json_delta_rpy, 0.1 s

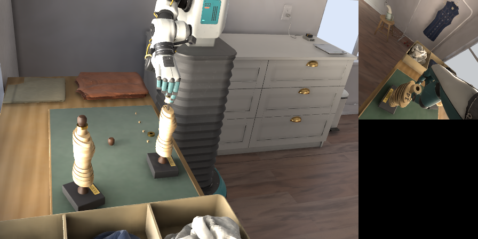R 589 -332 300, -1 1 -100, 100 0 -1, 12, tips 15 27 124, 15 62 125, 7 45 63, -10 43 56, -22 42 50. Base. Camera 1642 -700 822, -82 32 -47, 30 95 11

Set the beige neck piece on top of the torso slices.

{"arm": {"position": {"x": 0.3, "y": -0.1, "z": -3.4}, "grip": 0.00}}
